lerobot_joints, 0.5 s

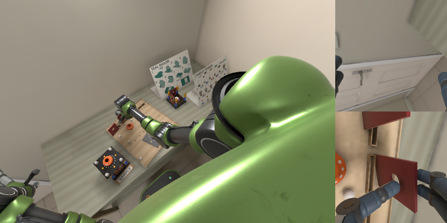R joints -11 24 68 -1 -95 -16, 675 -84 80, 54 27 -80, 71 36 60, 21, tips 0 3 140, 12 41 147, -12 41 146. L joints 25 0 130 0 -109 -1, 524 427 301, 80 37 -47, -43 -20 -88, 126, tips 0 75 145, 12 -74 147, -12 -74 147. Torso joints 689. Base. Head -40 57. Camera 88 -43 901, 42 -34 -84, -64 -77 0
{"right_j1.pos": -11.0, "right_j2.pos": 24.4, "right_j3.pos": 68.1, "right_j4.pos": -0.8, "right_j5.pos": -95.2, "right_j6.pos": -15.8, "right_grip.pos": 17, "right_thumb_x.pos": 0.0, "right_thumb_y.pos": 2.8, "right_thumb_z.pos": 139.9, "right_index_x.pos": 11.5, "right_index_y.pos": 40.7, "right_index_z.pos": 146.6, "right_middle_x.pos": -11.5, "right_middle_y.pos": 41.0, "right_middle_z.pos": 146.5, "left_j1.pos": 25.3, "left_j2.pos": 0.1, "left_j3.pos": 130.4, "left_j4.pos": 0.3, "left_j5.pos": -108.6, "left_j6.pos": -0.5, "left_grip.pos": 100, "left_thumb_x.pos": 0.0, "left_thumb_y.pos": 75.2, "left_thumb_z.pos": 145.4, "left_index_x.pos": 11.5, "left_index_y.pos": -74.1, "left_index_z.pos": 146.5, "left_middle_x.pos": -11.5, "left_middle_y.pos": -74.1, "left_middle_z.pos": 146.5, "t1.pos": 689.0, "forward.pos": 0.0, "left.pos": 0.0, "turn_left.pos": 0.0, "pan.pos": -39.5, "tilt.pos": 57.3}

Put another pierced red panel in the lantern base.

{"right_j1.pos": -10.9, "right_j2.pos": 24.4, "right_j3.pos": 68.0, "right_j4.pos": -0.9, "right_j5.pos": -95.1, "right_j6.pos": -15.8, "right_grip.pos": 6, "right_thumb_x.pos": 0.0, "right_thumb_y.pos": 12.0, "right_thumb_z.pos": 134.2, "right_index_x.pos": 11.5, "right_index_y.pos": 36.7, "right_index_z.pos": 147.6, "right_middle_x.pos": -11.5, "right_middle_y.pos": 36.0, "right_middle_z.pos": 147.5, "left_j1.pos": 25.3, "left_j2.pos": 0.1, "left_j3.pos": 130.4, "left_j4.pos": 0.3, "left_j5.pos": -108.6, "left_j6.pos": -0.5, "left_grip.pos": 100, "left_thumb_x.pos": 0.0, "left_thumb_y.pos": 75.2, "left_thumb_z.pos": 145.4, "left_index_x.pos": 11.5, "left_index_y.pos": -74.1, "left_index_z.pos": 146.5, "left_middle_x.pos": -11.5, "left_middle_y.pos": -74.1, "left_middle_z.pos": 146.5, "t1.pos": 689.0, "forward.pos": -0.1, "left.pos": 0.0, "turn_left.pos": 0.0, "pan.pos": -39.4, "tilt.pos": 57.1}
